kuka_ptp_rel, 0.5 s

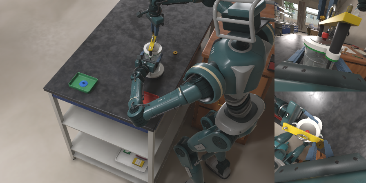R joints 106 5 -93 64 -76 96 -11, 518 8 258, 0 -1 -100, 94 -33 0, 24. L joints 48 51 -73 100 -1 25 -120, 489 54 148, 33 -94 1, -94 -33 0, 89. Torso joints 397. Base. Camera -422 1081 1415, 47 -46 -76, -72 -69 -3

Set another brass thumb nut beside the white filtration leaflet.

R: PTP_REL {A1 -2.26, A2 -0.09, A3 3.87, A4 -0.26, A5 -3.59, A6 2.29, A7 -63.87}
R: GRIP(16.3)
L: PTP_REL {A1 0.01, A2 -0.02, A3 -0.01, A4 -0.06, A5 0.00, A6 0.04, A7 0.01}
L: GRIP(80.0)
